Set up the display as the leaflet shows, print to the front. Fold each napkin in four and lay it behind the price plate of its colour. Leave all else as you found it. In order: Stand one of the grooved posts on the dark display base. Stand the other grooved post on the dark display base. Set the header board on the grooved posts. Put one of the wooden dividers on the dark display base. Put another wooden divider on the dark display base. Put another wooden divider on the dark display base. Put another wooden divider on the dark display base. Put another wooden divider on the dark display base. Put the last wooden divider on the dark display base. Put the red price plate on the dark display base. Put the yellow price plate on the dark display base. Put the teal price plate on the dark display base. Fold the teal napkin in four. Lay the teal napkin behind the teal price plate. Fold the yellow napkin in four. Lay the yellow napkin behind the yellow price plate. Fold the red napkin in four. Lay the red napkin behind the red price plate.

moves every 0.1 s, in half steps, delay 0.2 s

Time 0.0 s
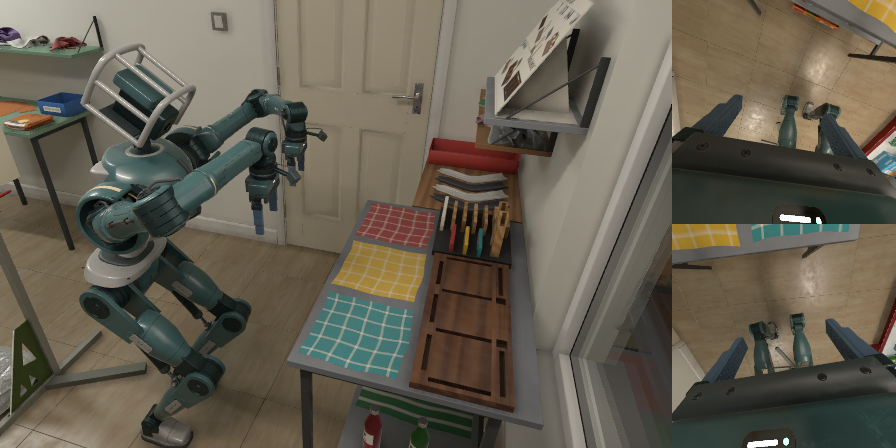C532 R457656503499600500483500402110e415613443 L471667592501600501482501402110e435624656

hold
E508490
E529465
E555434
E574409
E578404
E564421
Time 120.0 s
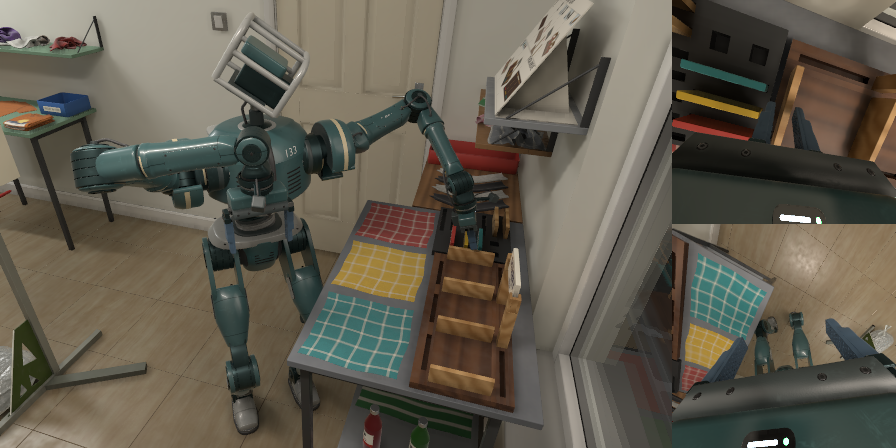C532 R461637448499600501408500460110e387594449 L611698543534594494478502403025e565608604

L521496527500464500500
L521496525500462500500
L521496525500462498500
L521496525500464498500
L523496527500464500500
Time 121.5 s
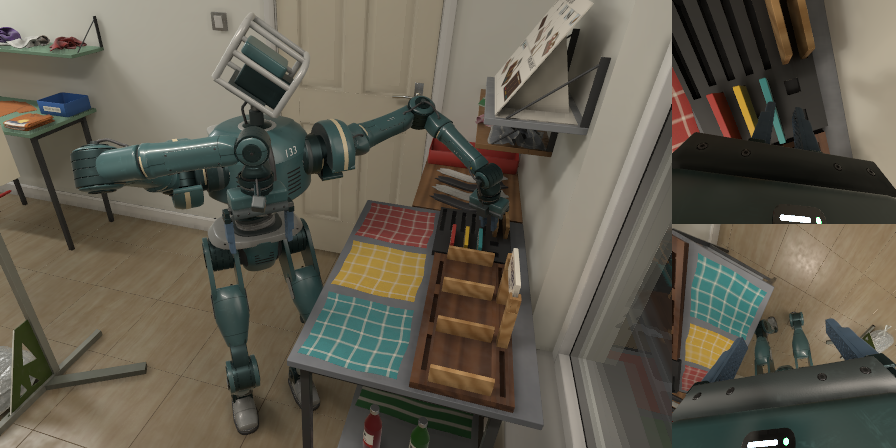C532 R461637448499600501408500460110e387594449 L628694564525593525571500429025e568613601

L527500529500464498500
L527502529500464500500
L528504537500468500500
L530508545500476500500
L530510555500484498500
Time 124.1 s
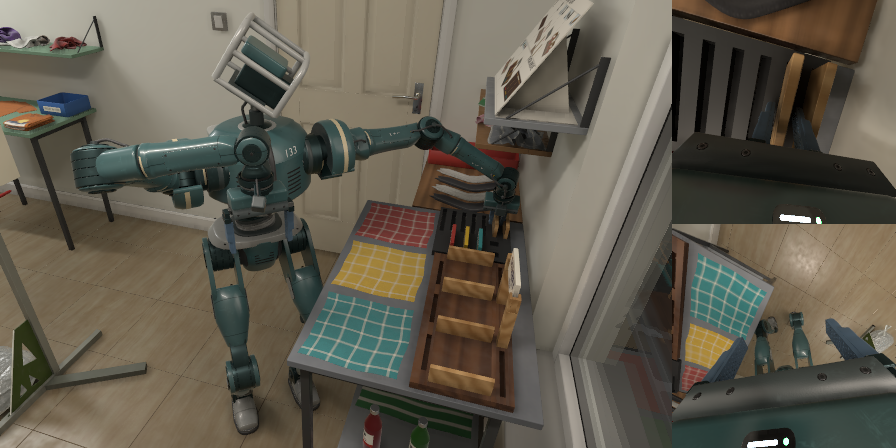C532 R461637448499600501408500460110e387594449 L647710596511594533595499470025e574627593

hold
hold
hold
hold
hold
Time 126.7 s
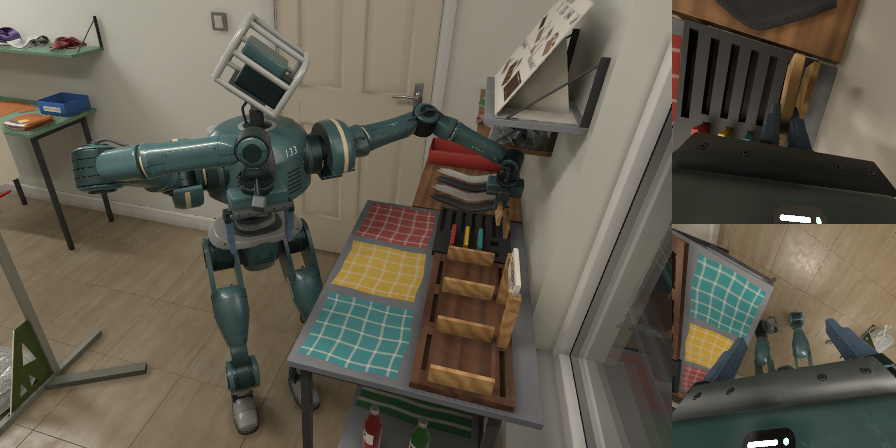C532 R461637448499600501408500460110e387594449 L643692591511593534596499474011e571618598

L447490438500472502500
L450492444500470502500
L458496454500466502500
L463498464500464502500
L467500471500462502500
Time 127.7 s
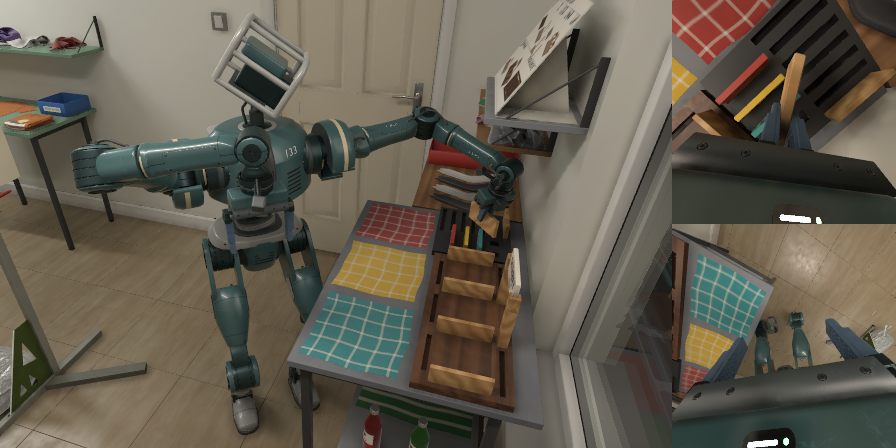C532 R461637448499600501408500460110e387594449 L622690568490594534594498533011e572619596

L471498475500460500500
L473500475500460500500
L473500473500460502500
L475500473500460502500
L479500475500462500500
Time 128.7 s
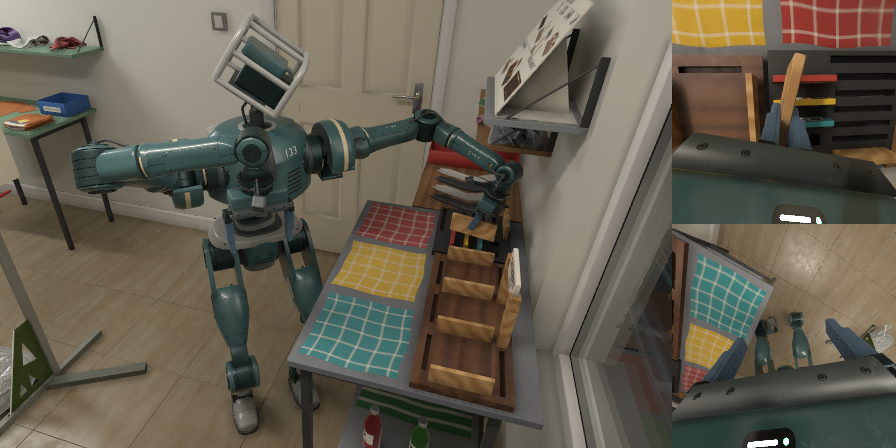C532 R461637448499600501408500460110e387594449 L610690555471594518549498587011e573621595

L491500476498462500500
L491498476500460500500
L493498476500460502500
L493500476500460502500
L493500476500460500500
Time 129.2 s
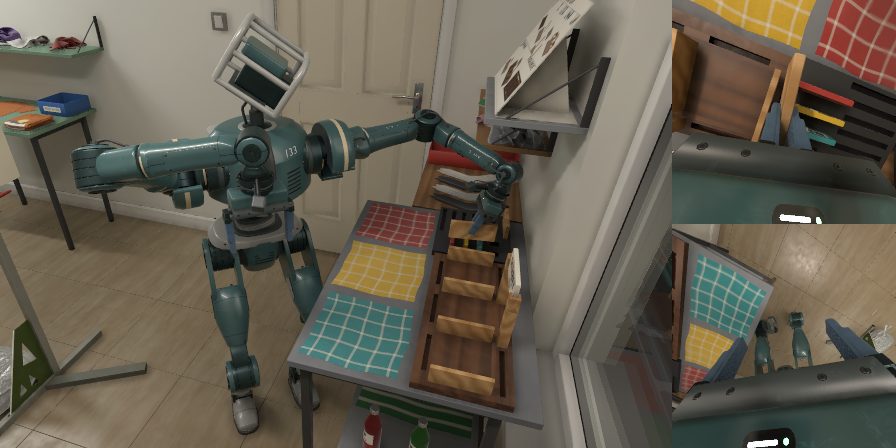C532 R461637448499600501408500460110e387594449 L608690548468594506515499599011e573621595

L497500474500462500500
L501500472500462500500
L507500470500462500500
L513500471500460500500
L517500471498460500500
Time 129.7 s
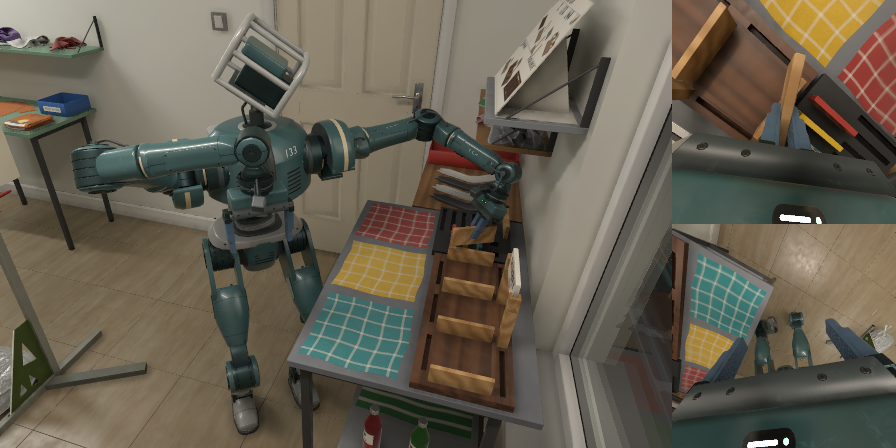C532 R461637448499600501408500460110e387594449 L607690541468594494479499598011e573621596

L519502471498460500500
L521502469500462500500
L521502469500462500500
L521500469500460500500
L521500471500460500500
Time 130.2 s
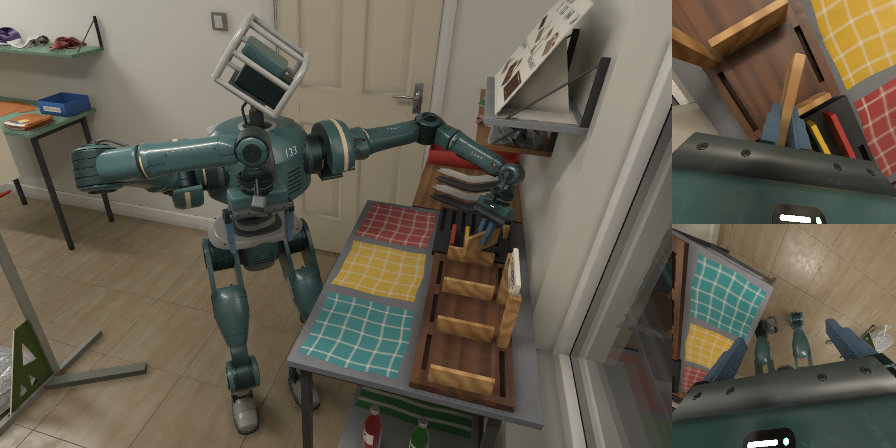C532 R461637448499600501408500460110e387594449 L612691533473595482446500584011e574623594

L521502471500460500500
L521502471500462500500
L525506471498462500500
L529512469498460500500
L533522469500462500500
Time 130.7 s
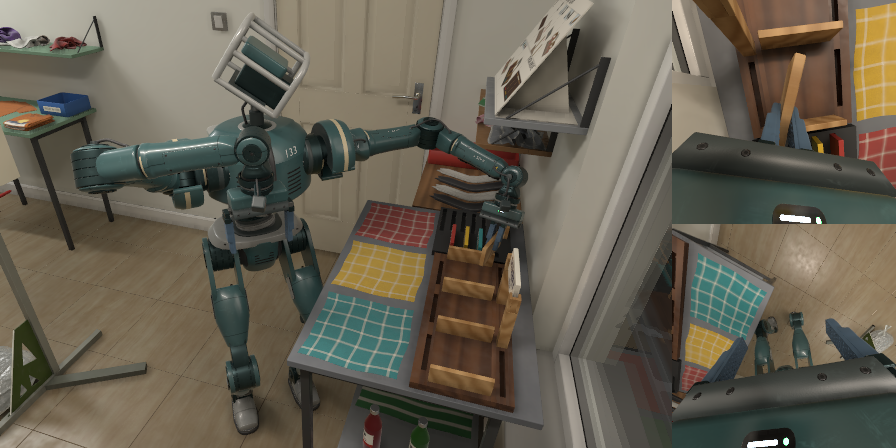C532 R461637448499600501408500460110e387594449 L618691525481595473420501559011e575626592

L533532467500466500500
L527544471500474500500
L521550475500482500500
L511544482500490500500
L504532490e502508488
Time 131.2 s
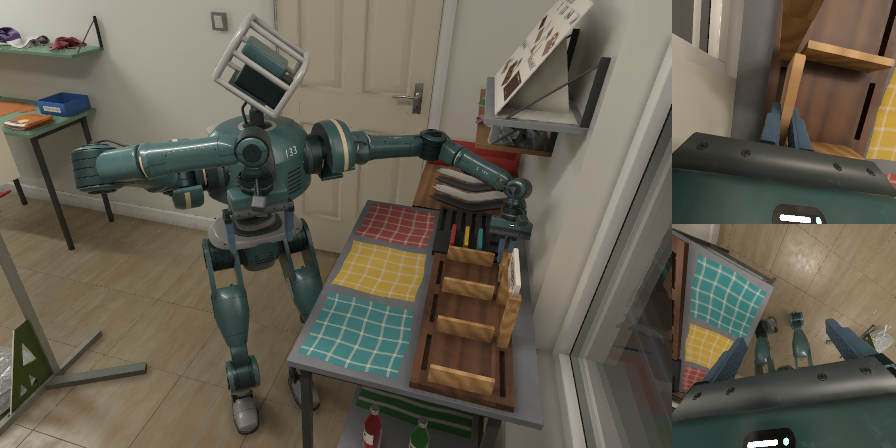C532 R461637448499600501408500460110e387594449 L626699518490594468406501533011e577634586

L500516498
hold
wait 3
L498504502502500500500
L496508504
L496510502502500500500
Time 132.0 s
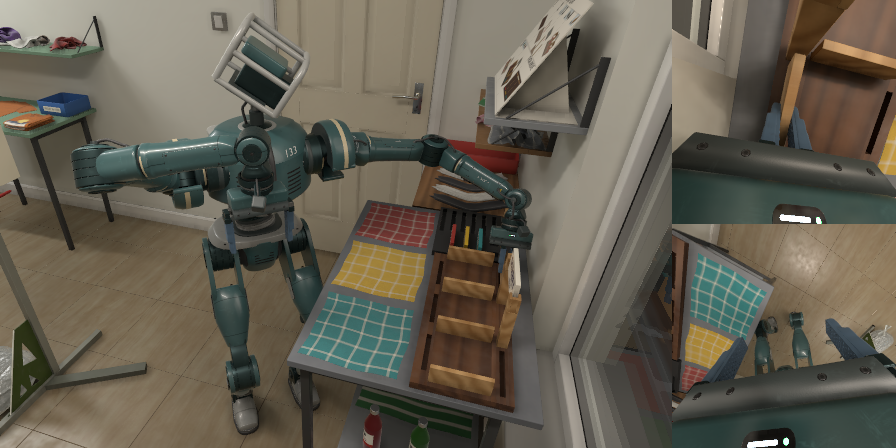C532 R461637448499600501408500460110e387594449 L626705516491594468405501531011e578637583

L500510500
L500510500
L500510500
L500508500
L500510500
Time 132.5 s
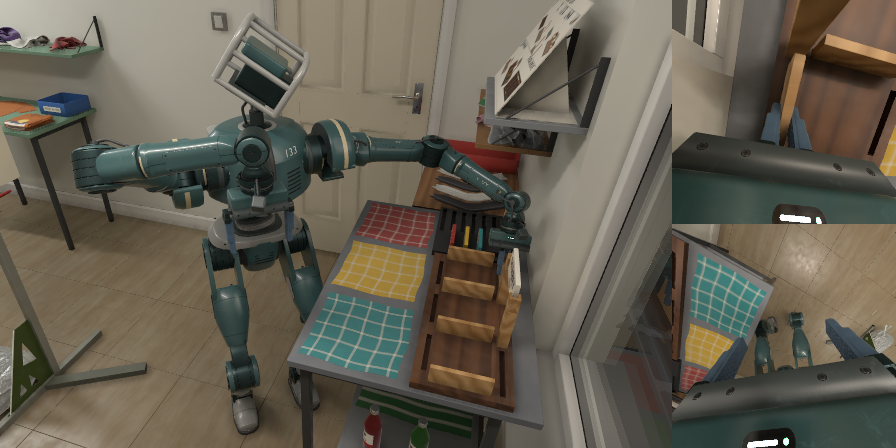C532 R461637448499600501408500460110e387594449 L626708516491595469405501531011e578638583

L500510500
L500510500
L500508500
L500510500
L500510500
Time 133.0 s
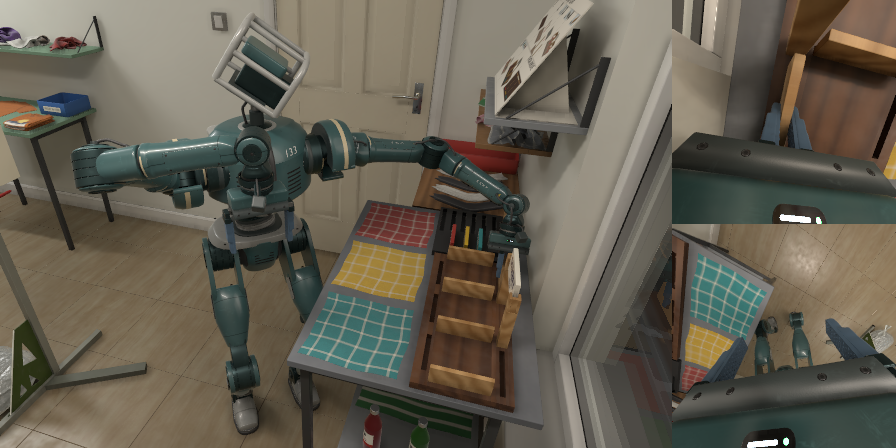C532 R461637448499600501408500460110e387594449 L626710516491595469405501531011e578638582

L500510500
L500500500
hold
hold
hold
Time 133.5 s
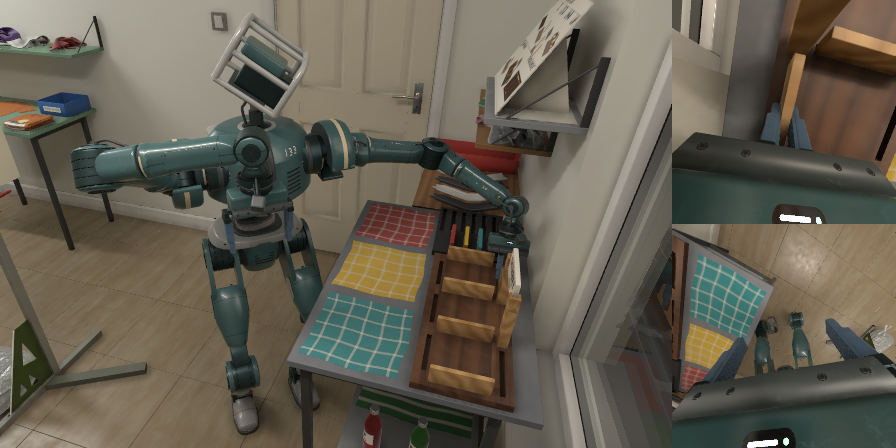C532 R461637448499600501408500460110e387594449 L626711516491595469405501531011e578639582

hold
hold
L500500500500500500514
hold
hold
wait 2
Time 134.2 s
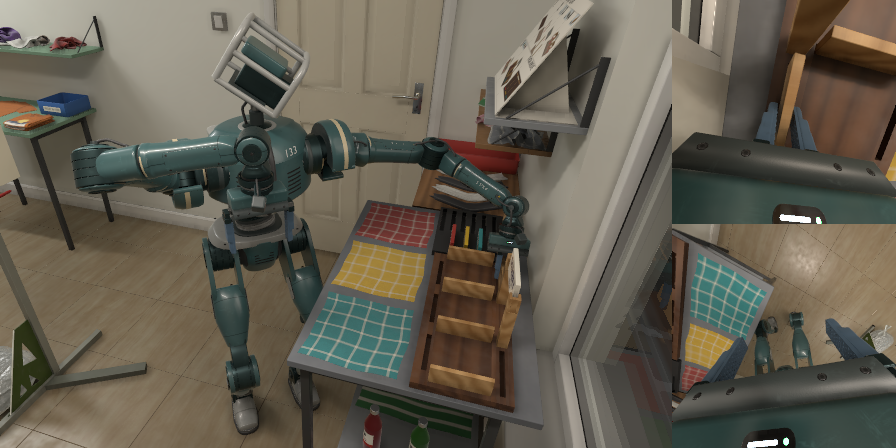C532 R461637448499600501408500460110e387594449 L626711516491595469405501531023e578639582

hold
L500486502
L498472504
L498452508500504500500
L495440514500508500500
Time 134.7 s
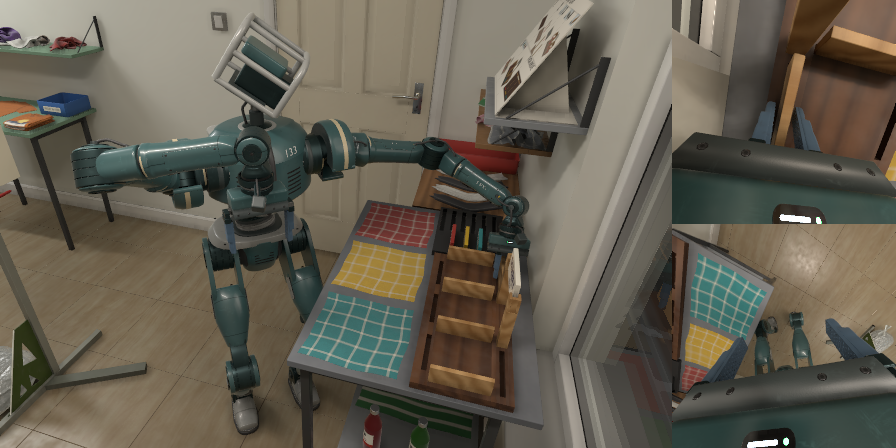C532 R461637448499600501408500460110e387594449 L626710516491595469405501531025e578639582

L491444518500516500500
L485460521500524500500
L483478523500532500500
L483488527500536500500
L483492529500538500500
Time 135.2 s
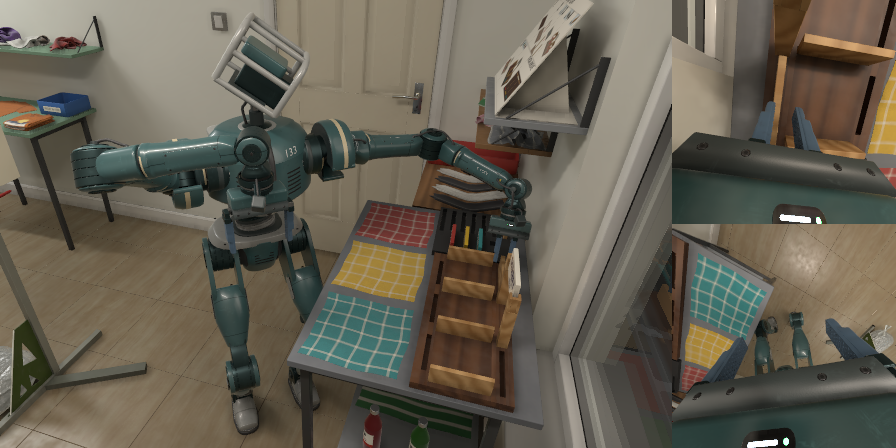C532 R461637448499600501408500460110e387594449 L624698520488595471409501541025e577633587

L481494529498540500500
L481494529500540500500
L481494529500540500500
L483492529500540500500
L485494529500538500500
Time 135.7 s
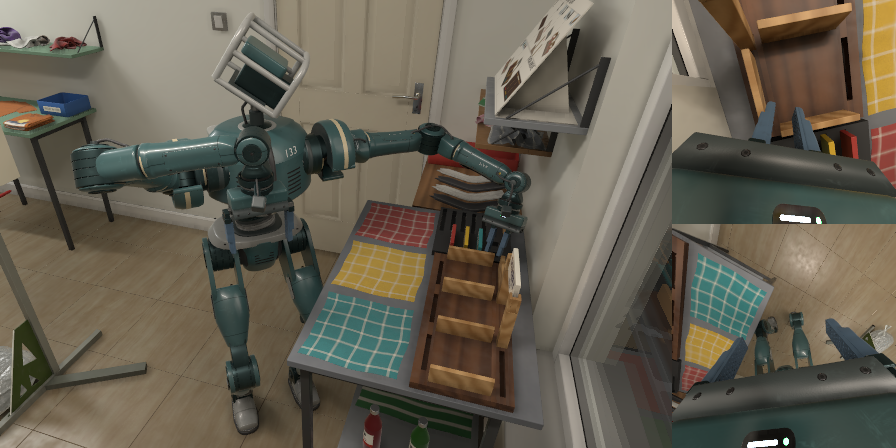C532 R461637448499600501408500460110e387594449 L619695527478595477428501569025e576630589

L485494529500538500500
L485494529500540502500
L489496528500540500500
L493498526500538500500
L497500528500540500500
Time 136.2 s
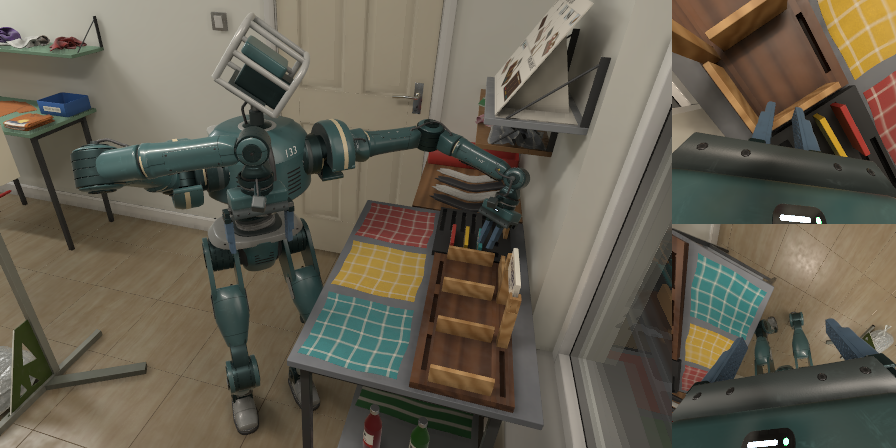C532 R461637448499600501408500460110e387594449 L615693535471595486457500590025e575628591

L499500528500540500500
L499500526500538500500
L501500524500538500500
L501500524500540500500
L501500526502540498500
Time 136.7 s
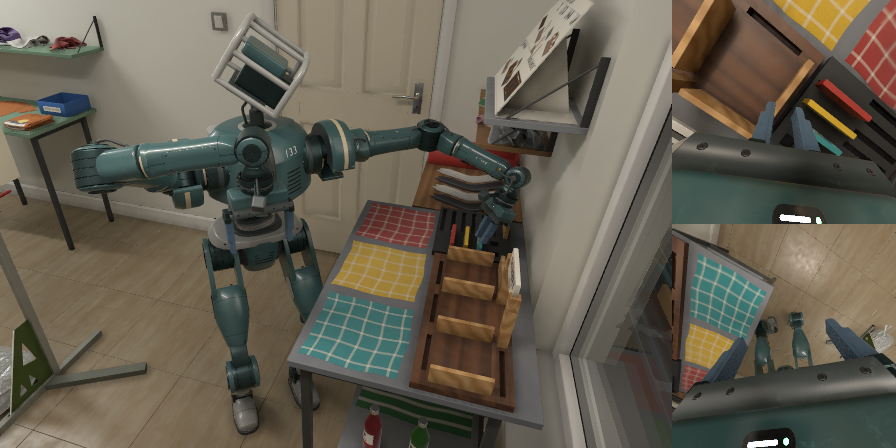C532 R461637448499600501408500460110e387594449 L614693542467594497492500600025e575628591

L501500526502540498500
L501500526500538500500
L503502526500538500500
L503502526500540500500
L501500526500540500500
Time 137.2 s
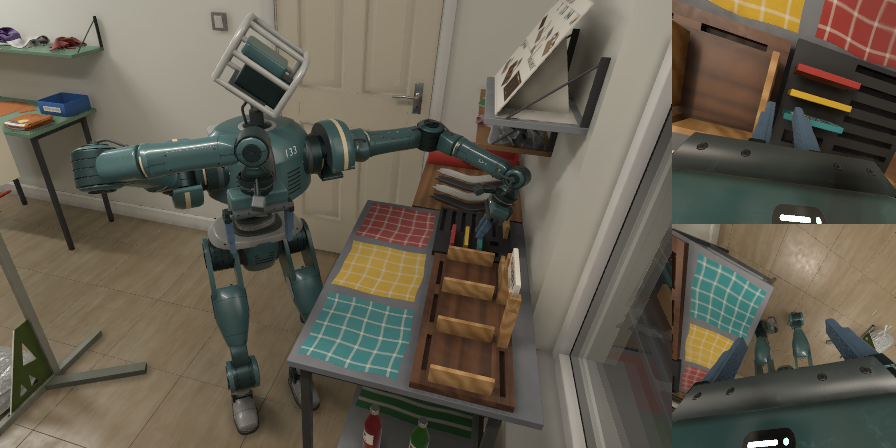C532 R461637448499600501408500460110e387594449 L614693549468594510528499596025e575627591

L503500526500538500500
L507500526500538498500
L513502525500538500500
L521502525500540500500
L527502523500540500500
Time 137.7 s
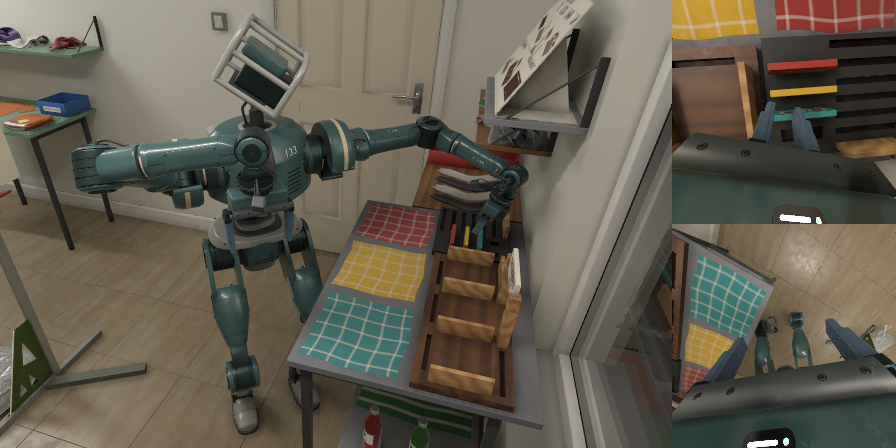C532 R461637448499600501408500460110e387594449 L615693556474594521560499580025e575625593

L531502523500540498500
L535502523500540498500
L535504523500538500500
L535504523500538500500
L535504523500540498500
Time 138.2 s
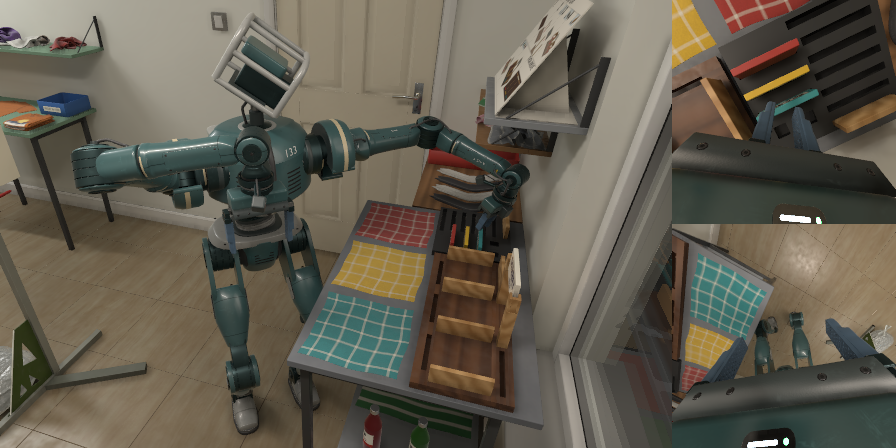C532 R461637448499600501408500460110e387594449 L622693562483594529584499554025e575626592

L535502523500540498500
L535502523500540500500
L537502522500540500500
L537502522500538498500
L537502524500538498500
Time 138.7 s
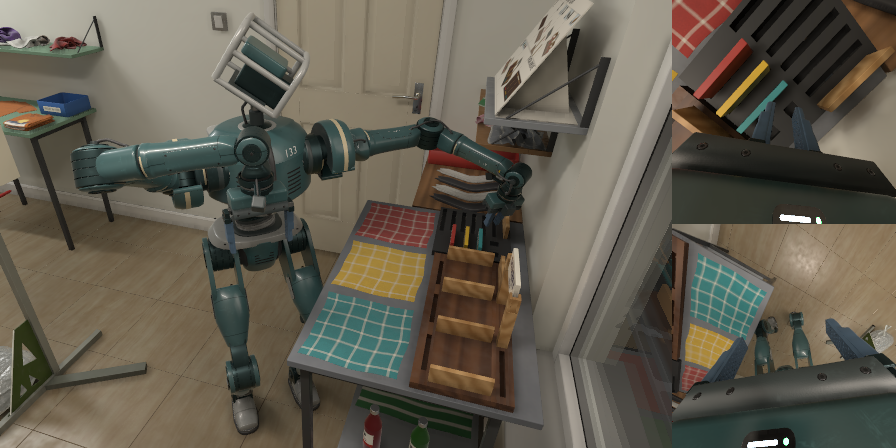C532 R461637448499600501408500460110e387594449 L632694568494594534598499521025e575626592

L541504530502538498500
L547508536502536500500
L554514542500534500500
L556516546498530498500
L544512540500522498500
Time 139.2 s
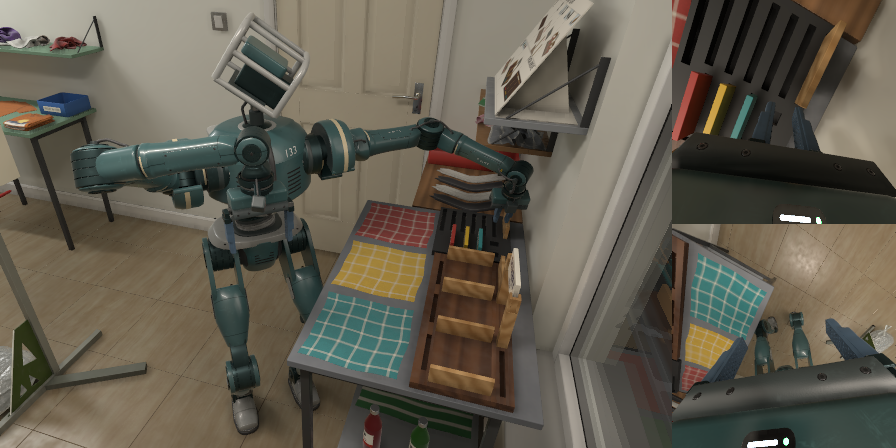C532 R461637448499600501408500460110e387594449 L642695576505593535599499486025e575627591

L529508525500514498500
L516502511
L506500504500502500500
hold
hold
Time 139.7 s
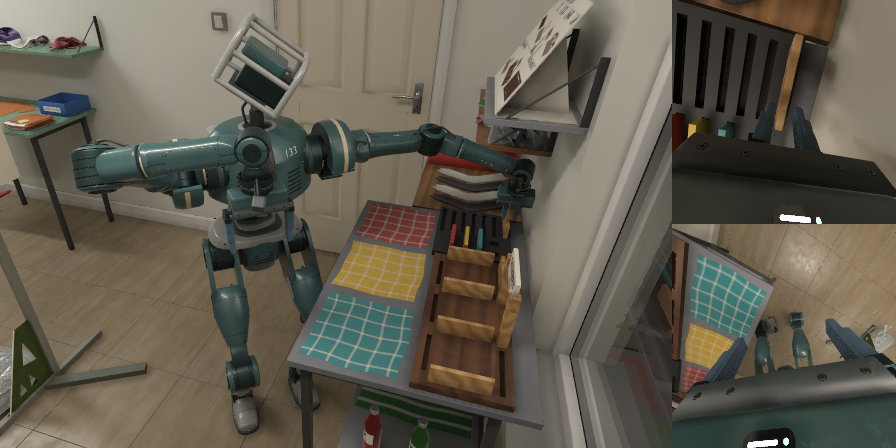C532 R461637448499600501408500460110e387594449 L652697584512594533595499470025e576631589

L502504504
L504508510
L505516518
L507524524500500498500
L509530528
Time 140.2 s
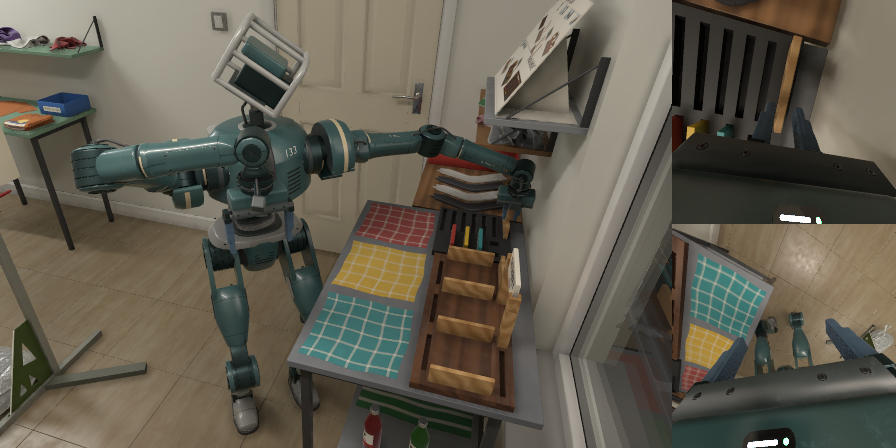C532 R461637448499600501408500460110e387594449 L653698585511594533595499469025e576631588

L509534526
L507536522
L507534518
L505526514
L504516508
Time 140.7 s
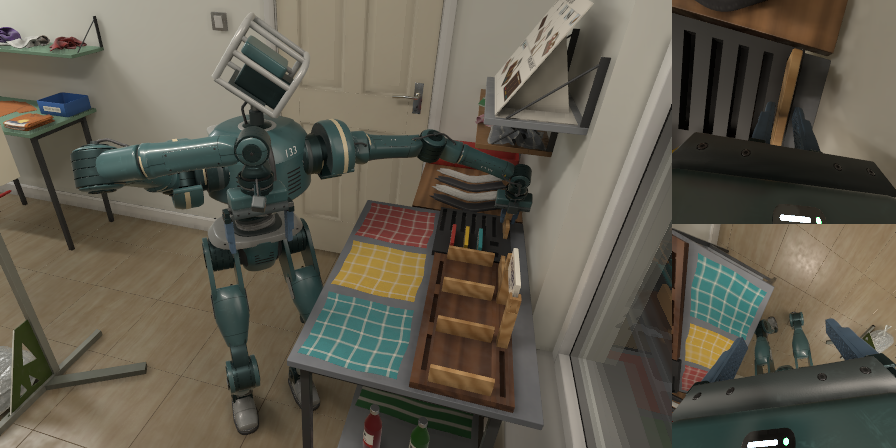C532 R461637448499600501408500460110e387594449 L654706592512594533595499469025e577635586

hold
hold
L500500500
hold
L500500500500500500475
hold
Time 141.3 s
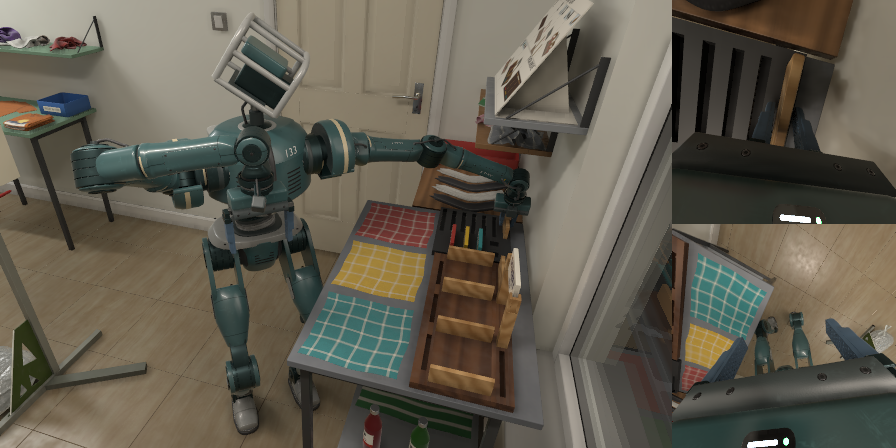C532 R461637448499600501408500460110e387594449 L655710594512594533595499469025e577639585

hold
hold
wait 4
L500496500
L500490500
L500478500
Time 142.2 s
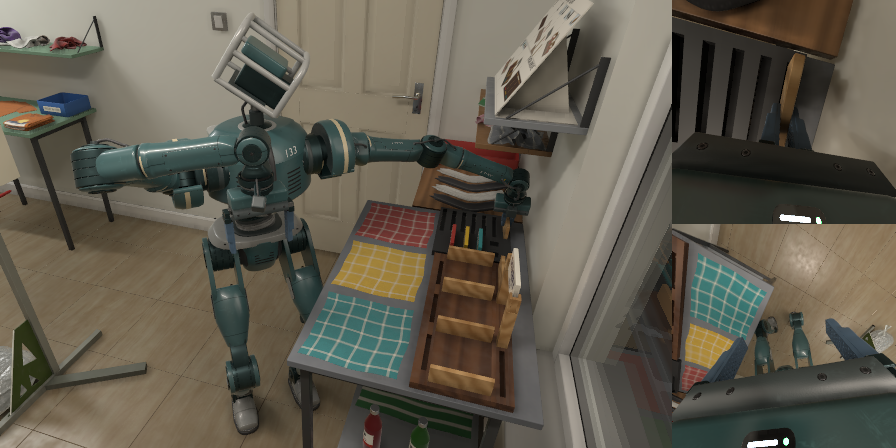C532 R461637448499600501408500460110e387594449 L655710594512594533595499469011e577639585

L500468500
L500462498
L498462496
L498462494
L496462492
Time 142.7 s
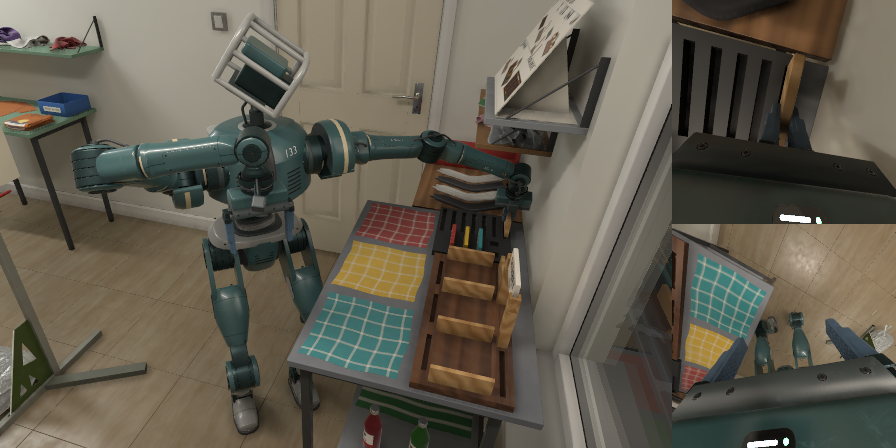C532 R461637448499600501408500460110e387594449 L655704593512594533595499469011e577635587

L496464490
L496468492
L498476492
L498484496
hold
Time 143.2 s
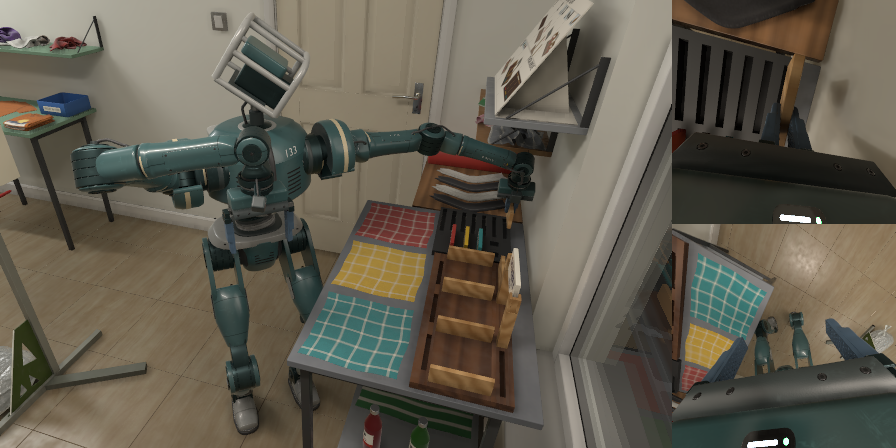C532 R461637448499600501408500460110e387594449 L654694591512594533595499469011e576630590

L500498500
hold
hold
L494498492
L485496481
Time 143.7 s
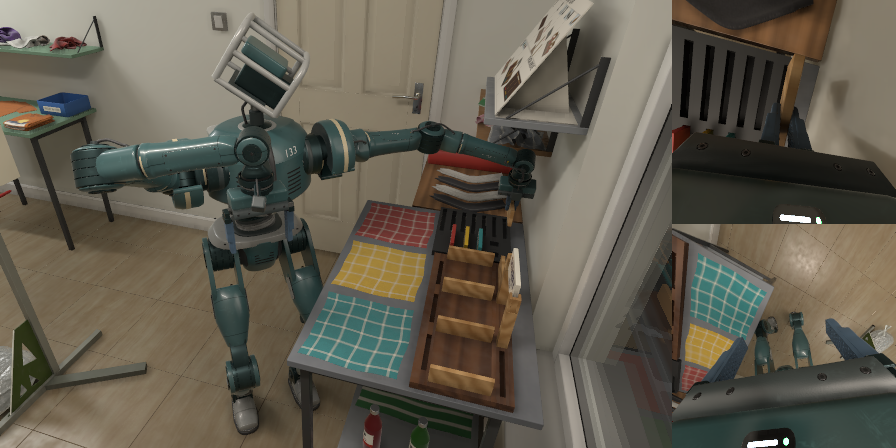C532 R461637448499600501408500460110e387594449 L654692591512593533595499469011e576629590

L469494465
L454494452e489468526
L444492442
L443490438500498502500
L441492437
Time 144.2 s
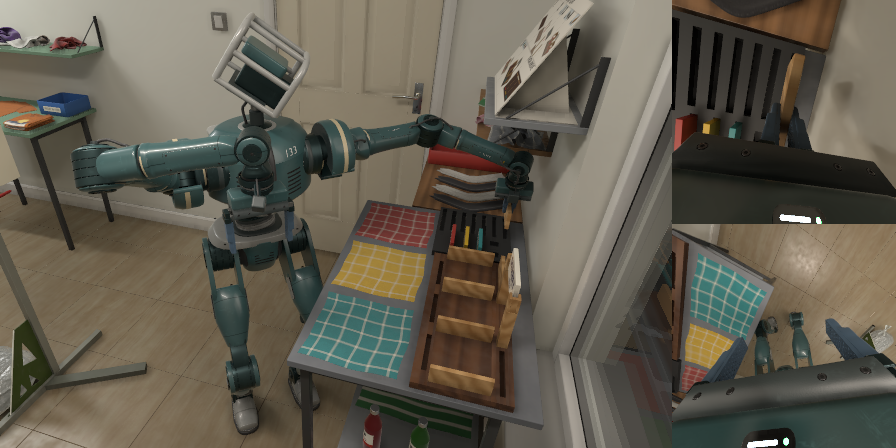C532 R461637448499600501408500460110e387594449 L649692584513593534595498469011e574624594

L439494437500496502500
L436496439500494500500
L434496441500494500500
L434498443500494502500
L434498443500492502500
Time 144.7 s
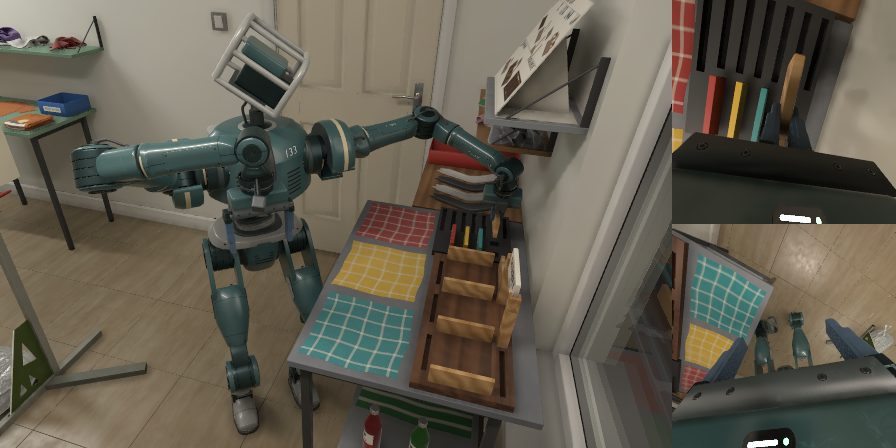C532 R461637448499600501408500460110e387594449 L633690568512593534596498472011e572619597

L434500443500492502500
L434500441500494502500
L434498443500494502500
L436498443500492500500
L440498445502492500500
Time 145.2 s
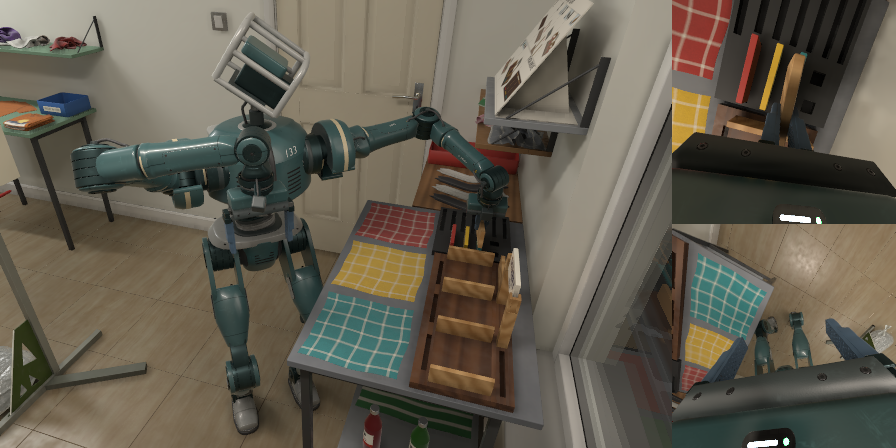C532 R461637448499600501408500460110e387594449 L616690552509593534597498478011e573620596

L444498450502494502500
L458498462500496502500
L473498477
L486500489
hold
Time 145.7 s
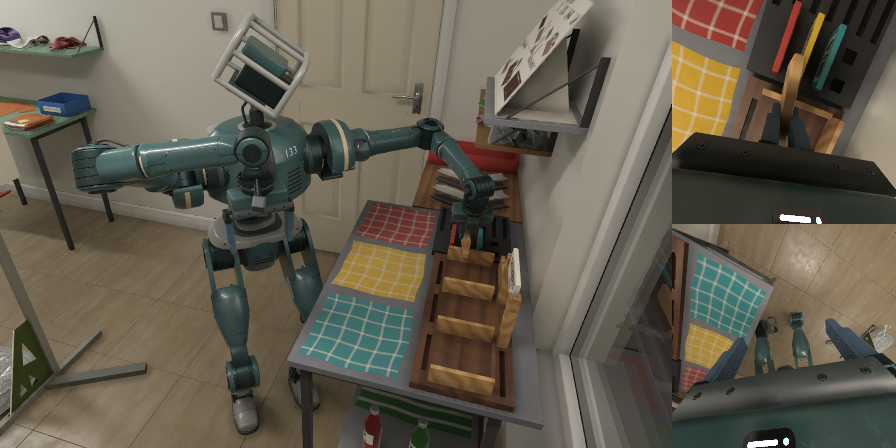C532 R461637448499600501408500460110e387594449 L601689539507593535599499483011e575627591

hold
hold
B500500499
B500499495
B500499490
B500498485
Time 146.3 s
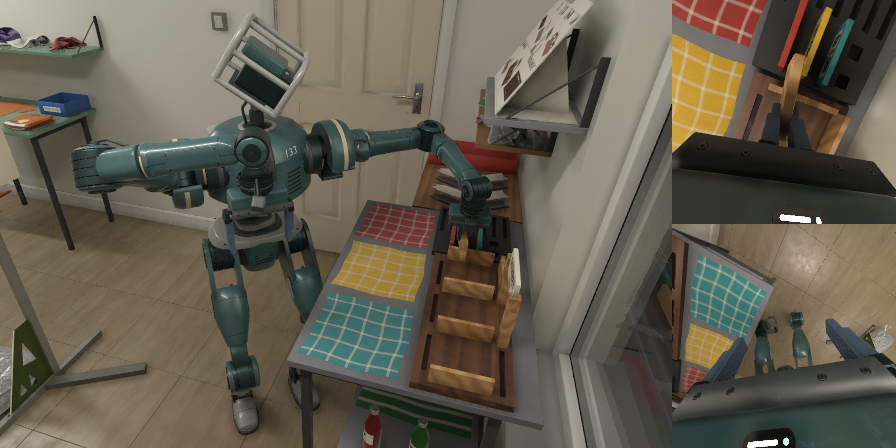C532 R461637448499600501408500460110e387594449 L599689537507594535599499484011e576628590

B500497480
B500496475
B500496469
B499496464
B499495459
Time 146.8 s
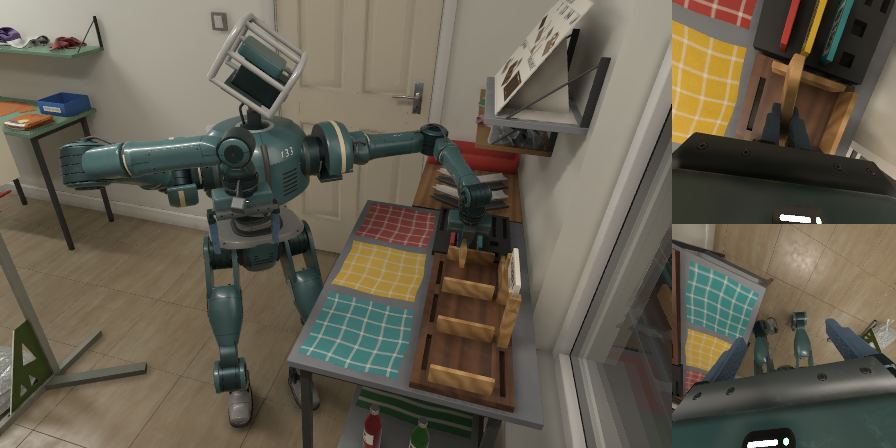C532 R452637446499600501406500467110e380594452 L596689526509593534597499477011e577628582

B500494455
B500493451
B499493446
B499493442
B499492438
